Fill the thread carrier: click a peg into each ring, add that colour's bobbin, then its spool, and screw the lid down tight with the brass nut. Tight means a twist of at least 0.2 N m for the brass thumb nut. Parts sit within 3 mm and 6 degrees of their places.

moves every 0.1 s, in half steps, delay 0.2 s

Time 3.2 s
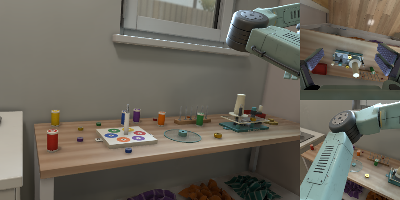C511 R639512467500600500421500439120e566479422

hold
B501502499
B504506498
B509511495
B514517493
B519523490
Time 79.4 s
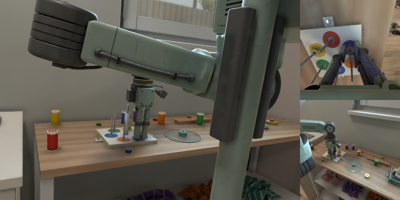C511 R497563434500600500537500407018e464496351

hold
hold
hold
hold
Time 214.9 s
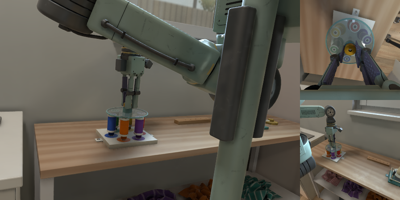C511 R486540441500600500562500421027e467481353

R501500498500600500500
R498500499500600500500
R497500500500600500500
R500500500500604500500e492528509
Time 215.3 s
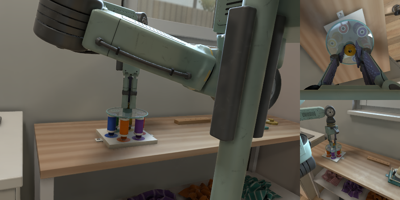C511 R486540441500600500501500400028e465489354

R501500498499604502500e500500503
R498500499500600500500
R497500500500592500500e500500500
R499500502500564500500
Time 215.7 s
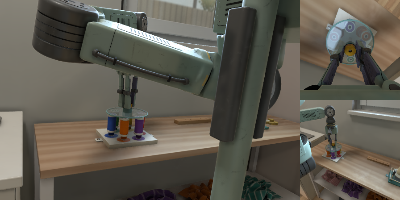C511 R486540441500600500436500424027e463494355

hold
hold
hold
R498500499500536500500
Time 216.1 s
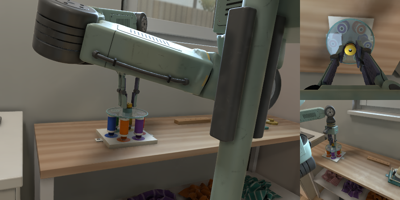C511 R486540441500600500413500451027e463494355

R498500499500564500500
R497500500500554500500
hold
hold
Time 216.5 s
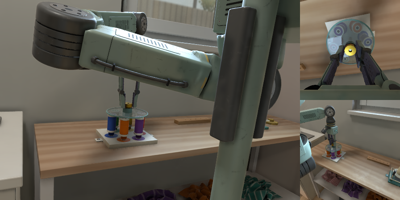C511 R486540441500600500403500476028e462497356

hold
R499500502502500501510
R499500502502500501507
hold
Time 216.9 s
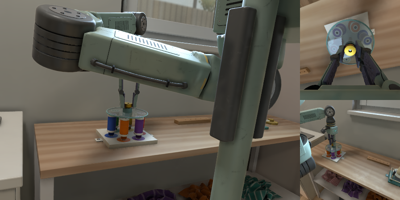C511 R486540441501600500402501481027e462498356

hold
R500500500500476500500e504484498
R500500500500432500500
R500500500500396500500
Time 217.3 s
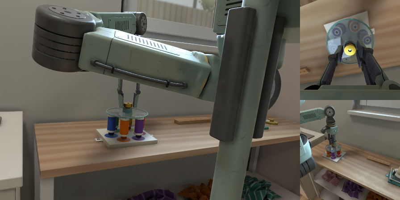C511 R486540441500600500402500480034e462498356

R500500500500382500500
R500500500500384500500
R500500500500384500500e518448492
R500500500500382500500
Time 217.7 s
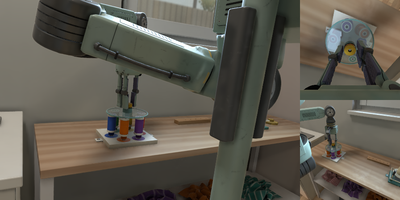C511 R486540441500600500438500421034e464491354

R500500500500382500500e511472496
R500500500500382500500e504490498
R500500500501382498500e498506499
R500498500500406500500e497506500
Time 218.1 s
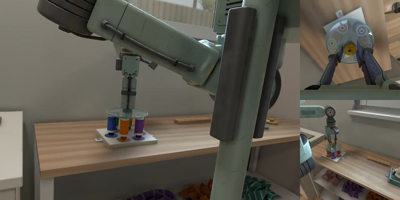C511 R486540441500600500515500401034e467482353

R500500500500450500500
hold
hold
R500500500500500500485
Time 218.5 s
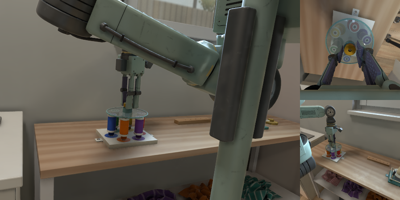C511 R486540441500600500564500423034e467483353

hold
hold
hold
hold
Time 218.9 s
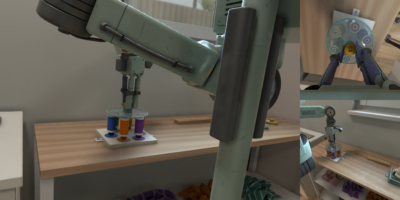C511 R486540441500600500564500423028e467483353

hold
R500500500500522500500
R500500500500560500500
R500500500500588500500
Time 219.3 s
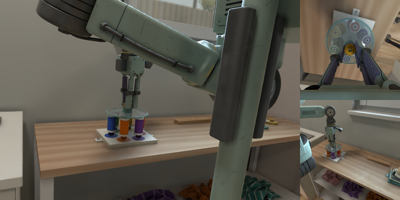C511 R486540441500600500563500422027e467483353

R501500498500598500500
R500500500500600500500
R498500499500600500500
R497500500500602500500e495520506
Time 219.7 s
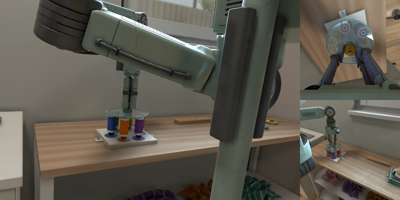C511 R487540441500600500508500400027e465489354

R501500498500602500500e500500500
R498500499500600500500
R497500500500602500500e501494498
R497500503500580500500e504484498
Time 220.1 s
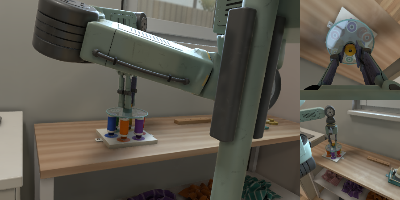C511 R486540441500600500442500418027e463494355

R500500500499544502500
hold
R498500499
hold
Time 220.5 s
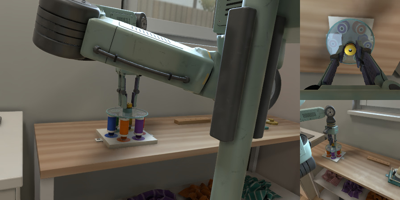C511 R486540441500600500413500451027e463492355

R498500499500520500500
R498500499500552500500
R498500499500560500500
R497500500502536501500
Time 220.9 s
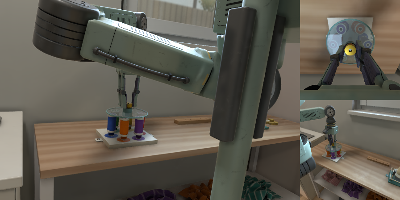C511 R486540441500600500408500460028e463493355

R499500502502512501500
hold
hold
R497500503500500500510
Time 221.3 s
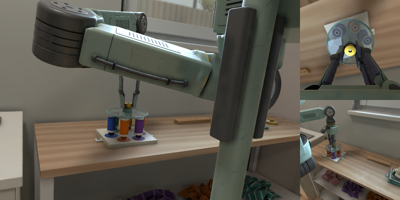C511 R486540441500600500402500481027e463496355

R497500503500500500507
hold
hold
R501500498500478500500
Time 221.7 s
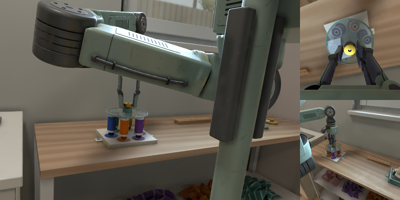C511 R486540441500600500402500482034e462496356

R500500500500436500500
R500500500500404500500
R500500500500394500500e515452489
R501500498500392500500
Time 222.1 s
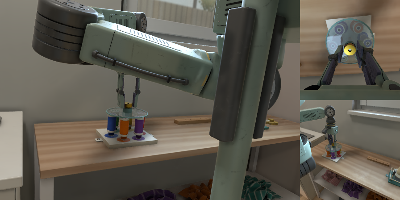C511 R486540441500600500410500455034e463494355

R500498500500392500500
R500500500500394500500
R500500500500394500500e505486497
R500500500500392500500e503494497
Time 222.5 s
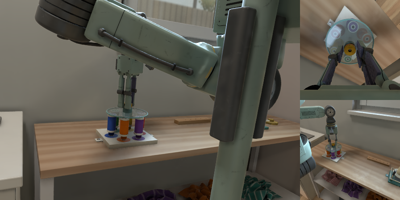C511 R486540441500600500465500406034e466485353

R500500500500392500500e501496498
R500500500500394500500e501498498
R500500500500392500500e500502500
R500500500500416500500e494514500
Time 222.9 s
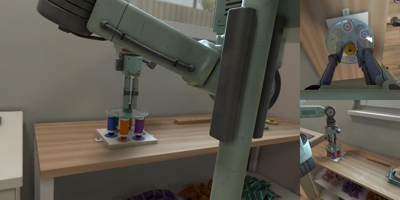C511 R486540441500600500539500408034e467482353

R500500500500456500500
R500500500
hold
R500500500500500500485
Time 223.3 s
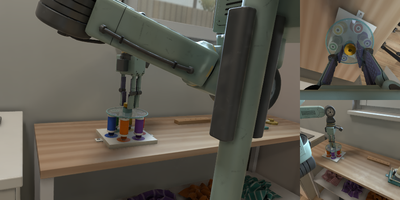C511 R486540441500600500577500437034e466484353

hold
hold
hold
hold
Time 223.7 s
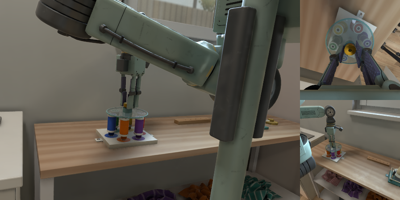C511 R486540441500600500578500437028e467484353

hold
R500500500500524500500
R500500500500566500500
R500500500500598500500
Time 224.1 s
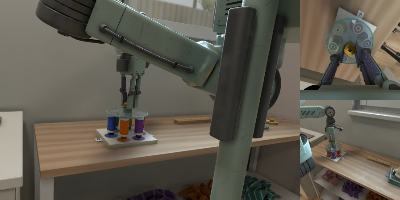C511 R486540441500600500577500436027e467484353

R502500501500610500500
R501500498500612500500
R498500499500612500500e495518503
R497500500500612500500e499504502
